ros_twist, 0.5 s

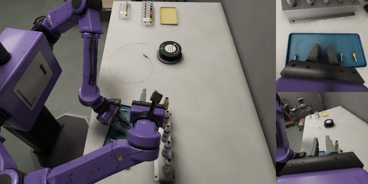R 593 -31 270, -7 92 -38, 100 6 -5, 26. L 494 -51 25, 65 -16 -74, -24 -97 0, 29. Camera 634 -388 816, -12 55 -83, 98 20 -1

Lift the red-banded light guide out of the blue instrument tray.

right_twist: {linear: {x: 0.000, y: 0.000, z: 0.000}, angular: {x: 0.00, y: 0.00, z: 0.00}}
right_gripper: {position: 0.026}
left_twist: {linear: {x: -0.015, y: -0.013, z: -0.002}, angular: {x: 0.00, y: 0.00, z: 0.00}}
left_gripper: {position: 0.029}
